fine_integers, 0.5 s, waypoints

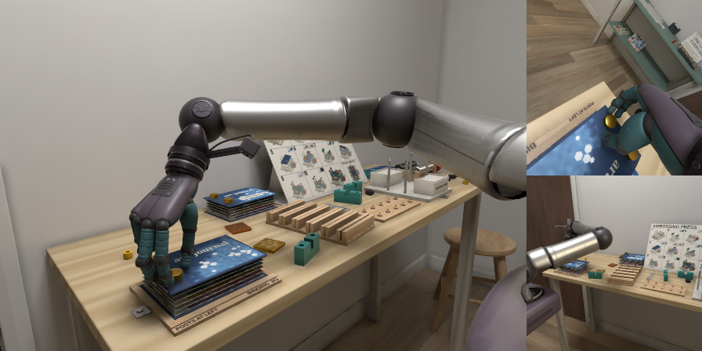R 502 218 67, 0 0 -100, -36 93 0, 31, tips 15 24 124, 23 70 125, 6 70 125, -10 40 66, -21 39 60. Base. Camera 83 433 298, 71 -67 -21, -69 -72 -3
50240,21779,6677,-5786,30863,7,3103,1483,2397,12423,2335,6997,12546,615,7003,12527,-974,4012,6611,-2115,3874,5952,0,0,0

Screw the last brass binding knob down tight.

50194,21867,6527,-4985,31028,-4,1989,1493,3005,12424,2341,6656,12558,613,6281,12531,-980,4011,6613,-2057,3885,5894,7,-11,-2
